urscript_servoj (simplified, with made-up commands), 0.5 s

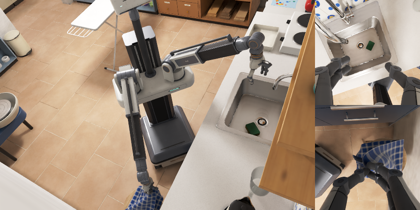R joints 9 70 260 0 -70 36, 684 -272 666, 0 0 -100, 71 -71 0, 0, tips 0 -4 145, 12 6 146, -12 6 146. L joints 37 123 233 0 -113 73, 519 527 1256, 14 11 -98, 35 -94 -5, 76, tips 0 47 145, 12 -46 146, -12 -46 146. Torso joints 629. Camera 1329 -107 2336, -62 4 -78, 28 94 -17
right: servoj([0.1582, 1.2294, 0.260, -0.0028, -1.2251, 0.6252])
right: rq_move(255)
right: set_thumb([0.000, -0.004, 0.145])
right: set_index([0.012, 0.006, 0.146])
right: set_middle([-0.012, 0.006, 0.146])
left: servoj([0.6515, 2.1533, 0.233, -0.0014, -1.9741, 1.2679])
left: rq_move(100)
left: set_thumb([0.000, 0.047, 0.145])
left: set_index([0.012, -0.046, 0.146])
left: set_middle([-0.012, -0.046, 0.146])
set_torso([0.629])

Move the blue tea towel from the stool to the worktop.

right: servoj([0.1579, 1.2203, 0.261, -0.0037, -1.2159, 0.6258])
right: rq_move(254)
right: set_thumb([0.000, 0.025, 0.125])
right: set_index([0.012, -0.016, 0.134])
right: set_middle([-0.012, -0.018, 0.133])
left: servoj([0.6521, 2.1445, 0.229, -0.0015, -1.9650, 1.2675])
set_torso([0.682])
